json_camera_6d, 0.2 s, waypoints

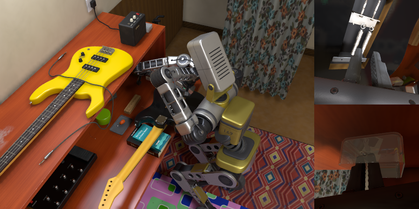R -14 -195 2024, 49 12 86, -83 -21 51, 7. L 111 -50 1762, -41 53 74, -84 -54 -8, 16. Base. Camera 1368, -3 -68 -73
{"right": {"position": [-0.014, -0.195, 2.024], "rotation": [-0.246, 0.969, 0.001, -0.834, -0.212, 0.510], "gripper": 0.007}, "left": {"position": [0.111, -0.050, 1.762], "rotation": [-0.355, 0.654, -0.668, -0.838, -0.539, -0.083], "gripper": 0.016}, "base": [0.000, 0.000, 0.000]}

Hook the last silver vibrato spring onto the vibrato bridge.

{"right": {"position": [-0.023, -0.218, 2.004], "rotation": [-0.247, 0.969, 0.001, -0.834, -0.213, 0.510], "gripper": 0.000}, "left": {"position": [0.096, -0.067, 1.750], "rotation": [-0.100, 0.854, -0.510, -0.935, -0.255, -0.245], "gripper": 0.016}, "base": [0.000, 0.000, 0.000]}
